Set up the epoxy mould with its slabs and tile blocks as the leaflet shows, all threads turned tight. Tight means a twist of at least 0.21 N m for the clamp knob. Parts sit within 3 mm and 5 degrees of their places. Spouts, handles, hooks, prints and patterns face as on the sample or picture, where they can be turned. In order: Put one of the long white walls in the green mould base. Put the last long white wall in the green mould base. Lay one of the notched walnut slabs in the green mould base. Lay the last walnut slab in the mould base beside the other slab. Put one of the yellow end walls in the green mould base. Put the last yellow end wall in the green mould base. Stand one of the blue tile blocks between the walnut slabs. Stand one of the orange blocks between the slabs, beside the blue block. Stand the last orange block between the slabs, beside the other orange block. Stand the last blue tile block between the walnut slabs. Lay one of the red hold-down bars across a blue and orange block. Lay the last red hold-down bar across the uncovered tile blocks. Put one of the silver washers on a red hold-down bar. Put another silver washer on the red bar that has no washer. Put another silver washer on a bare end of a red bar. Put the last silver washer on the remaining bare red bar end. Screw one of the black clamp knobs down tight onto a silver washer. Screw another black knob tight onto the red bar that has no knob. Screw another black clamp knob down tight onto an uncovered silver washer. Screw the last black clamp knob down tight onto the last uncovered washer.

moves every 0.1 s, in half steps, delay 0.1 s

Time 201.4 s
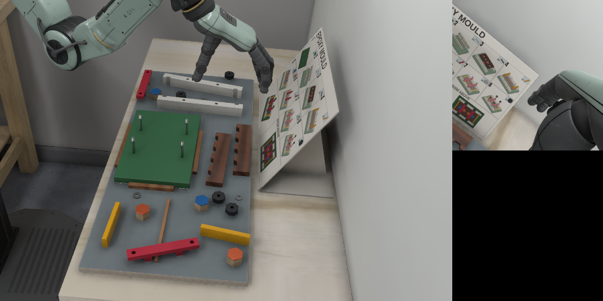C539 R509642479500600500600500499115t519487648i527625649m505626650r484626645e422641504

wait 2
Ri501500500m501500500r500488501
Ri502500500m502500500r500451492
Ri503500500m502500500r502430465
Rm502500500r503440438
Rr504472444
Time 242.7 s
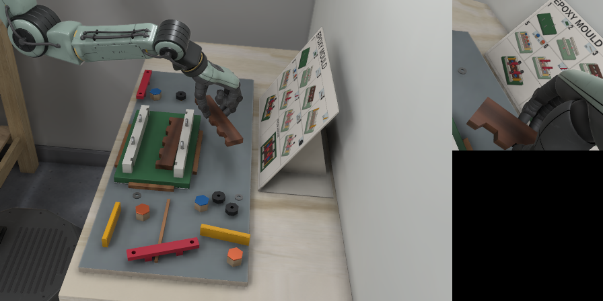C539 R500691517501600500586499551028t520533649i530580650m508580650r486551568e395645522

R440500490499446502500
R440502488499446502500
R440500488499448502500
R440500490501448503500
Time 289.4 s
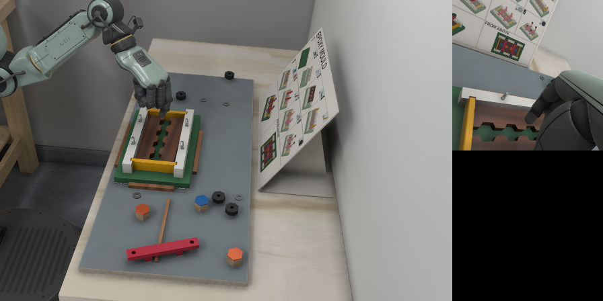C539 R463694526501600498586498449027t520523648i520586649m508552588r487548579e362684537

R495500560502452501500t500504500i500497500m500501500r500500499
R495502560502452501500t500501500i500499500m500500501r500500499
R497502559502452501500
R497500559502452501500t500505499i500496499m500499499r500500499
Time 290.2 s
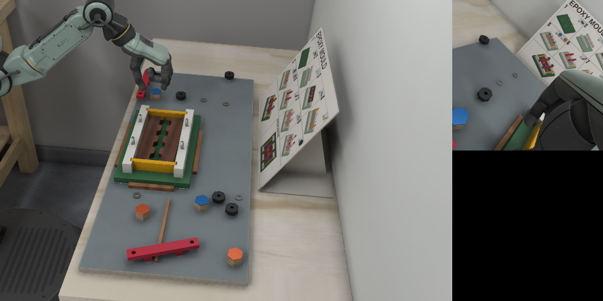C539 R460694551501600498598499518022t520528648i520584650m508552589r487548579e359684537

R497500559502452501500t500498500
R497502559502452501500
R495502558502452501500
R496510556501454503500
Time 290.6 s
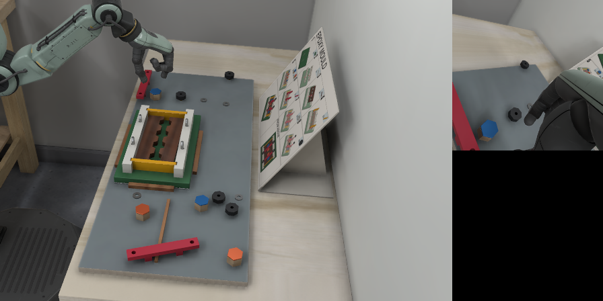C539 R460694564501600499585500552024t520526649i520586650m508552590r487548580e363684538

R498522551501458503500
R499534532502474501500
R500536513502490501500
R499524502
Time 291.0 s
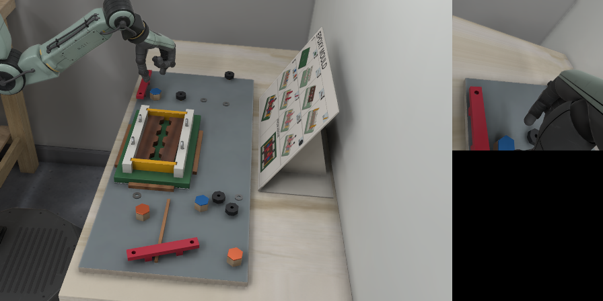C539 R459700573500600499569500572025t520526648i520586650m508552590r487548580e367683539

R500508500
hold
hold
R504520501500498500500
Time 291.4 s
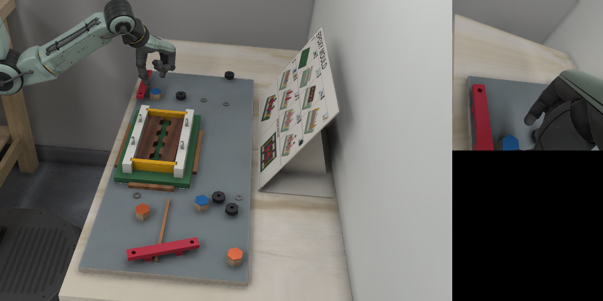C539 R459702573500600500569500572025t520526648i520586650m508552590r487548580e365683539

R506540502
R504546501
R502542501t500502500i500497500
R500528500t500505500i500494500
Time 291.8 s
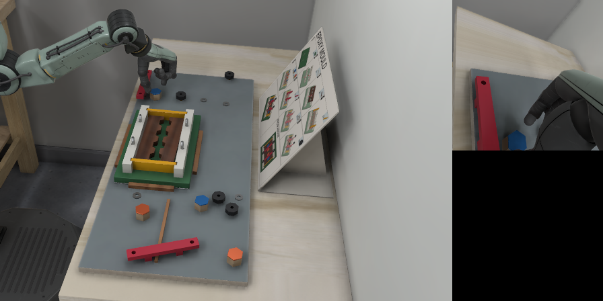C539 R460710574500600500568500573024t520526648i520586650m508552590r487548580e364684538

R500512500i500494500
R500504500t500504500i501494500
Rt500503500i501494500
Rt500503500i501494500
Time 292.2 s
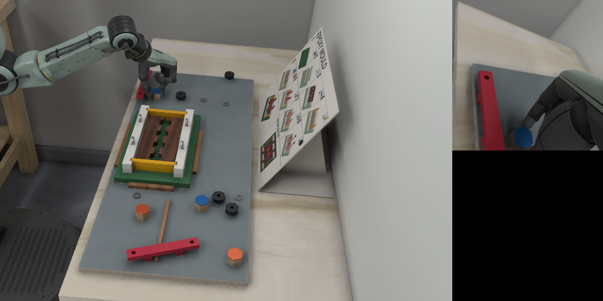C539 R460713574500600500569500573016t520531648i521579650m508552590r487548580e362684538

Rt500501500i500498499
Rt500504499i500495498m500500499r500500499
Rt501509498i501492497m500499496r500500496
Rt501510498i501491498
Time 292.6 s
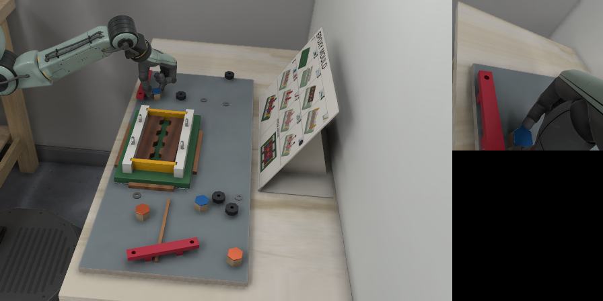C539 R460713574500600500569500573015t520531649i521577650m508552588r487548578e362684538

Rt500510498i501491498m500500496r500500496
Rm500500496r500500497
Rm500500496r500500497
R500496500t501510498m500500496r500501497
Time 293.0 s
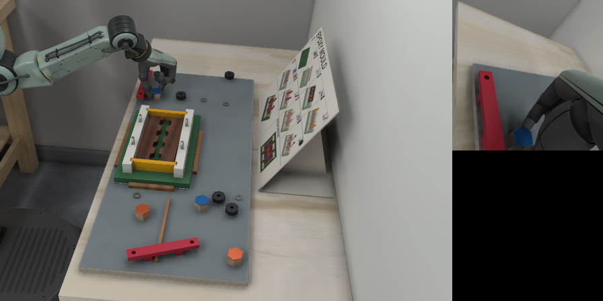C539 R460713574500600500569500573014t519531648i521576650m508552584r487548574e362684538

R500478500m500500496r500501497
R500454500
R502428494500502500500m500500497r500501497
R505414487500506500500
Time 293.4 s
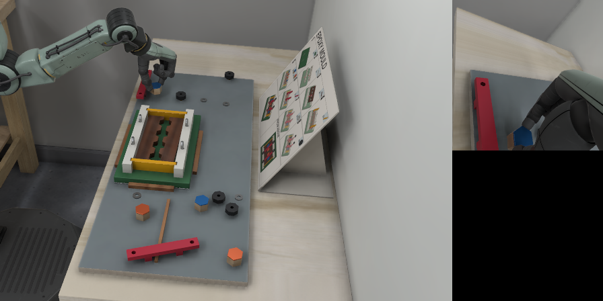C539 R460706574500600500569500573014t519532649i521576650m508552579r487549571e364684538

R511426459500522500500m500501498r500501498
R517450432502538501500m500501498r500501498
R519476415501546503500
R521492410499550502500m500502499r500501499
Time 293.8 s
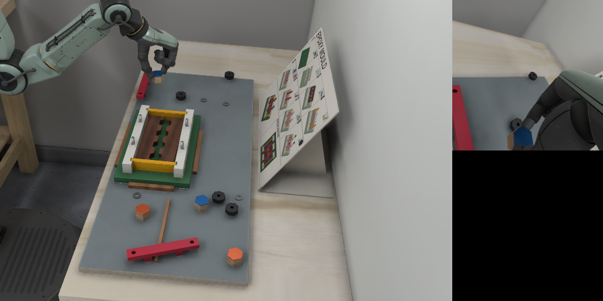C539 R463692563501600501582499557014t519532649i521576650m508553577r486551568e369683538

R523500410498552499500
R523502410498550499500
R522502412497550501500
R522506414497548501500
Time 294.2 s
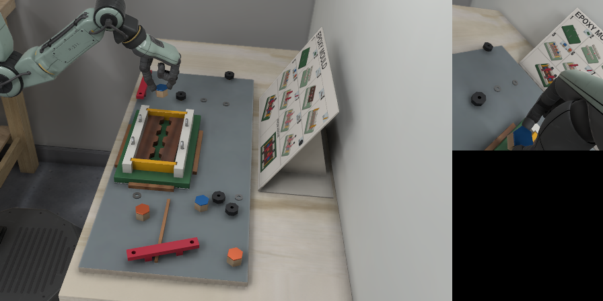C539 R468691541500600501598500517015t519532649i521576650m508554576r486551567e369683535

R517522432498538499500
R511538453498526499500
R505546476498514499500
R500544494
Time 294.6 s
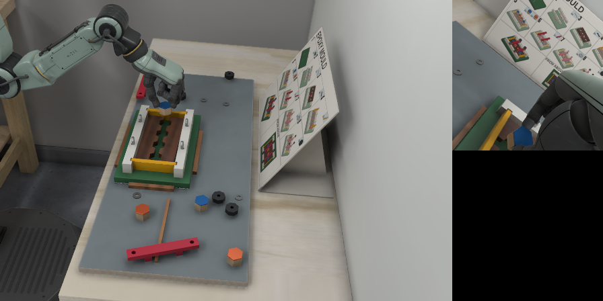C539 R471697530500600501600500497015t519532649i521576650m508554576r486551567e368683534

R500528500
R500510500
hold
hold
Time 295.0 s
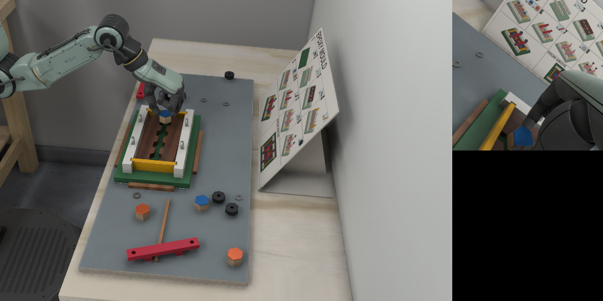C539 R471702529500600500600500496015t519532649i521576650m508554576r486551567e364683535

R499504502500504500500
R497506501500506500500
R498510499
R500512500
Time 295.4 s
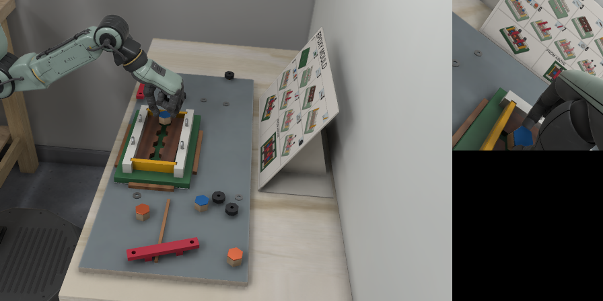C539 R471703529500600500600500494015t519532649i521576650m508554576r486551567e364684535

R500514500
R500512500
R500506500
hold
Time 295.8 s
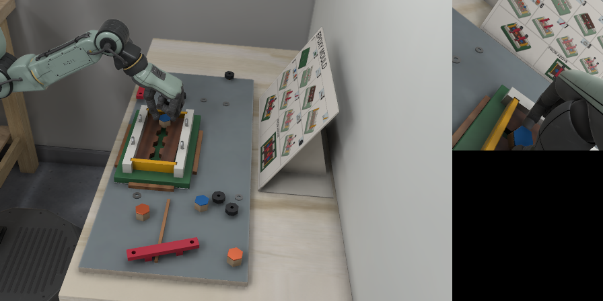C539 R471705529500600500600500494015t519532649i521576650m508554576r486551567e362684535

hold
R499502502500502500500
R499504502
R497506501t502510498
R497508501t502508498i501493498
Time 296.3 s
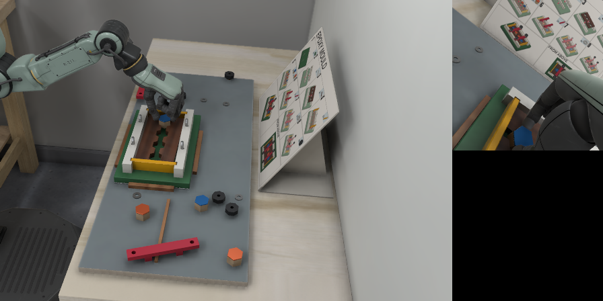C539 R470706530500600500600500493015t519532649i521576650m508554576r486551567e362684535

Rt500503500i500498500
R500500500t499500500i500501500
Rt499499500
Rt500499500
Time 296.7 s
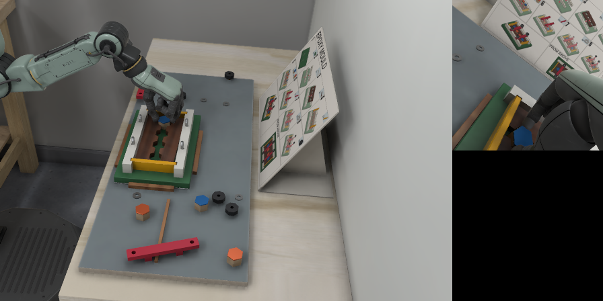C539 R470707530500600500600500493017t519531649i520578650m508554576r486551567e361684535

Rt500499500i500501500
Rt500497500i499503500
Rt500494500i499508500m500498503r500499503
Rt500496500m500498508r500499506
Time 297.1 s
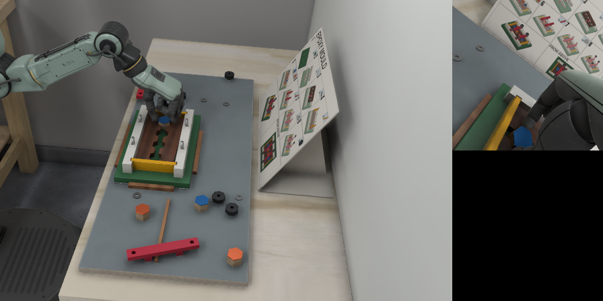C539 R470707530500600500600500493019t519529649i520579650m508555576r486551567e361684535

Rt500499500m500498509r500499507
Ri500501500m500499508r500499507
R500496500m500500506r500499506
R500476500m500500503r500498505
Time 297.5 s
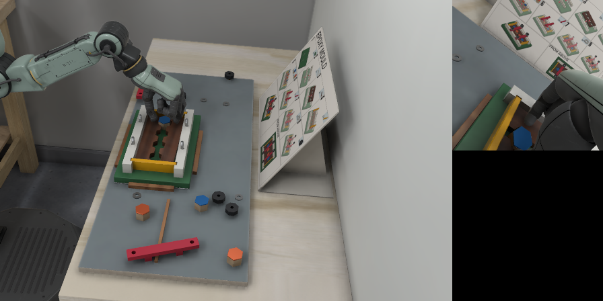C539 R470707530500600500600500493024t519526649i520586650m508552585r487550575e361684535

R502456494t501499500i500501500m499501502r500499503
R513448471500502500500
R523450451t500499500m500501501
R517468461m500500501
